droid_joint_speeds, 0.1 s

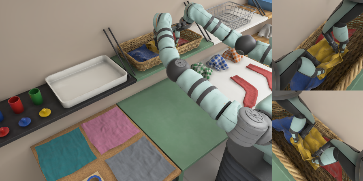R joints 100 11 -15 36 71 -109 61, 670 -6 388, -19 19 -96, 98 13 -16, 0, tips 12 32 105, 19 41 105, 4 41 106. L joints 107 32 -67 42 115 -90 55, 678 74 387, -18 -14 -97, -97 16 16, 0, tips 13 -28 105, 18 -39 104, 2 -38 105. Torso joints 236. Base. Camera -146 796 1028, 64 -42 -65, -58 -81 -4

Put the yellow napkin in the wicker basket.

[-0.43, 0.14, -0.13, 0.86, -0.02, 0.05, 0.27, 1.00, 0.000, 0.000, 0.000, 0.000, 0.000, 0.000, 0.000, 0.000, 0.000, -0.17, 0.38, -0.05, 0.87, -0.44, 0.47, 0.28, 1.00, 0.000, 0.000, 0.000, 0.000, 0.000, 0.000, 0.000, 0.000, 0.000, 0.001, 0.000, 0.000, 0.00]
